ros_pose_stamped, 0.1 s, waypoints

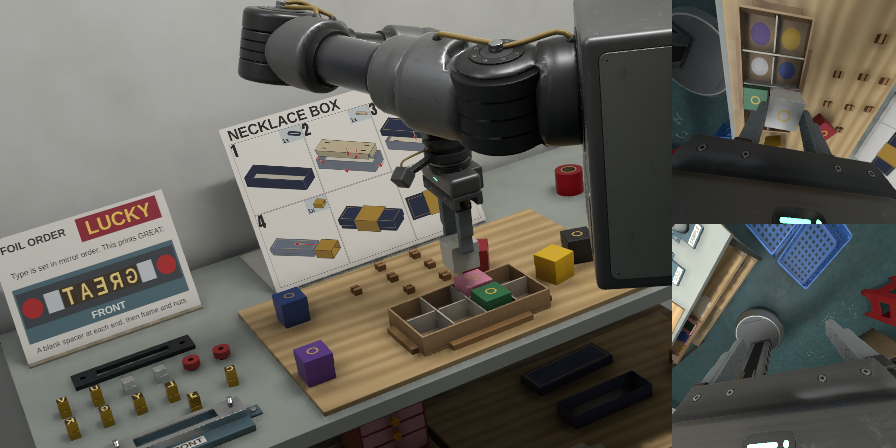R 445 -388 381, 0 0 -100, 0 -100 0, 110. L 422 361 131, 2 0 -100, 88 47 2, 44. Base. Camera -1021 213 832, 89 20 -41, 15 -98 -16
right_pose: {position: {x: 0.4447, y: -0.3878, z: 0.3814}, orientation: {x: 1.000, y: 0.000, z: 0.000, w: 0.000}}
right_gripper: {position: 0.1100}
left_pose: {position: {x: 0.4218, y: 0.3608, z: 0.1314}, orientation: {x: 0.514, y: 0.858, z: 0.006, w: 0.006}}
left_gripper: {position: 0.0443}
base: {forward: 0.0000, left: 0.0000, turn_left: 0.000}

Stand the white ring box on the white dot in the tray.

right_pose: {position: {x: 0.4447, y: -0.3884, z: 0.3812}, orientation: {x: 1.000, y: 0.000, z: 0.000, w: 0.000}}
left_pose: {position: {x: 0.3595, y: 0.3632, z: 0.1100}, orientation: {x: 0.475, y: 0.880, z: 0.003, w: 0.000}}
left_gripper: {position: 0.0426}
base: {forward: 0.0002, left: 0.0000, turn_left: -0.001}
